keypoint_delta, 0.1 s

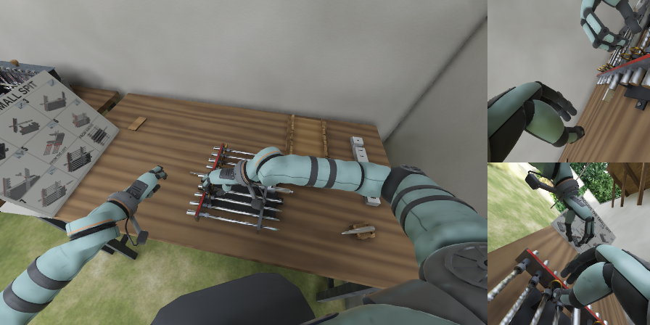R -76 494 290, -30 95 5, -93 -31 18, 18, tips 12 24 104, 18 55 105, 3 54 105. L -230 477 309, 0 78 62, -44 56 -70, 18, tips 12 -24 104, 17 -54 105, 3 -55 105. Base. Camera 613, 2 78 63, 100 -2 0

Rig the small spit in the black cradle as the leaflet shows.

R499496502496498502507502500t501508498i499496499m500497499 L503499503501501497504502496t500500500i500500500m500500500
